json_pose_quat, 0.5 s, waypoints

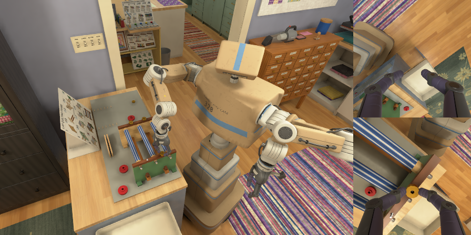R 417 -97 201, 0 0 -100, -29 96 0, 21, tips 0 -19 146, 0 19 146. L 320 355 319, 17 0 -99, 79 60 14, 34, tips 0 26 146, 0 -25 147. Base. Camera 845 445 1116, -51 -52 -69, -74 68 3
{"right": {"position": [0.417, -0.097, 0.201], "rotation": [0.001, 0.144, -0.990, 0.002], "gripper": 0.021, "thumb": [0.000, -0.019, 0.146], "index": [0.000, 0.019, 0.146]}, "left": {"position": [0.320, 0.355, 0.319], "rotation": [0.077, 0.445, 0.891, 0.038], "gripper": 0.034, "thumb": [0.000, 0.026, 0.146], "index": [0.000, -0.025, 0.147]}, "base": [0.000, 0.000, 0.000]}

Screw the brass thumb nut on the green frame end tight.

{"right": {"position": [0.417, -0.097, 0.198], "rotation": [0.001, 0.048, -0.999, 0.002], "gripper": 0.006, "thumb": [0.000, 0.011, 0.130], "index": [0.000, -0.022, 0.121]}, "left": {"position": [0.321, 0.355, 0.318]}}
